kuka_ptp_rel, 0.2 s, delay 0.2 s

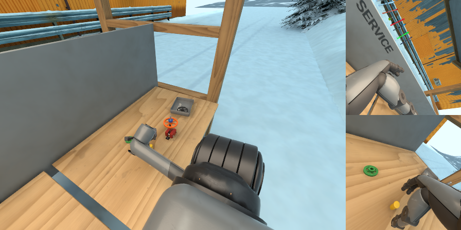R joints -9 13 4 109 -18 -81 59, 444 -446 75, 0 0 -100, 47 -88 0, 75, tips 17 1 124, 28 92 125, 6 93 124, -13 40 67. L joints 10 61 35 121 98 -59 98, 533 320 628, 31 -95 10, -92 -27 30, 96, tips 17 13 122, 29 -106 123, 6 -107 125, -18 -107 121. Torso joints 782. Base. Head -62 41. Camera 90 -75 706, 36 -67 -65, -88 -47 0

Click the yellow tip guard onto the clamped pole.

R: PTP_REL {A1 -0.12, A2 -0.30, A3 -0.26, A4 -3.18, A5 -0.59, A6 3.10, A7 1.25}
R: GRIP(55.0)
R: SET_thumb({thumb_x 0.0, thumb_y 9.3, thumb_z 0.0})
R: SET_index({index_x -1.3, index_y -9.3, index_z 0.0})
R: SET_middle({middle_x 0.0, middle_y -9.4, middle_z 0.0})
